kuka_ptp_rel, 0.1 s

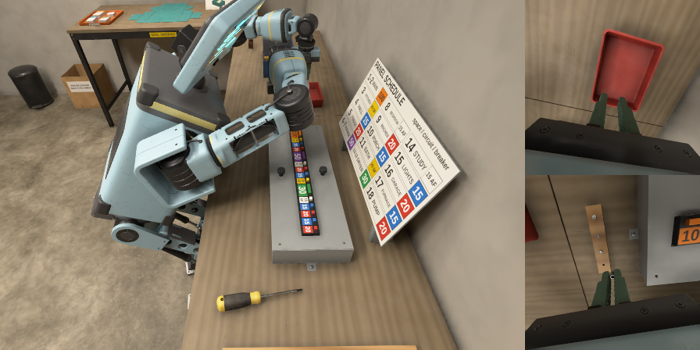R joints 141 -3 -89 84 107 -91 94, 440 104 953, 0 1 -100, -12 -99 -1, 8. L joints 147 39 -104 75 107 -96 113, 602 291 982, 0 1 -100, 98 -20 0, 20. Torso joints 310. Base. Camera 160 -884 1565, 15 72 -68, 97 -23 -2

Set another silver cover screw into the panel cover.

R: PTP_REL {A1 -0.19, A2 4.33, A3 1.60, A4 4.07, A5 -0.10, A6 -1.68, A7 -8.40}
R: GRIP(0.0)
L: PTP_REL {A1 -0.18, A2 -1.53, A3 0.73, A4 2.58, A5 0.46, A6 0.77, A7 -1.57}
